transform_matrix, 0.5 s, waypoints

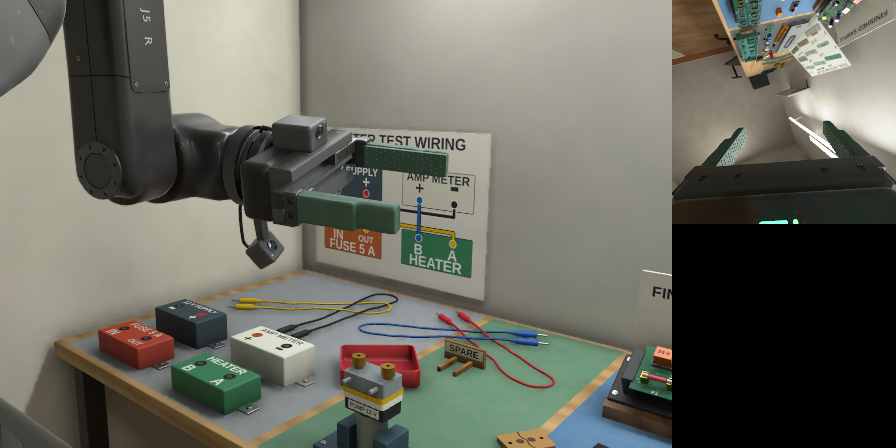R 402 -137 277, 26 -96 -7, 95 24 22, 110. Base. Camera -5 -404 347, 75 63 -20, 64 -77 0
matrix: 0.190 0.947 0.258 0.402 0.123 0.238 -0.963 -0.137 -0.974 0.215 -0.071 0.277; gripper: 0.110
base: 0.000 0.000 0.000

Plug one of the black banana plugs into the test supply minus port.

matrix: 0.194 0.947 0.258 0.399 0.122 0.238 -0.964 -0.137 -0.973 0.218 -0.069 0.279
base: 0.023 -0.010 0.000
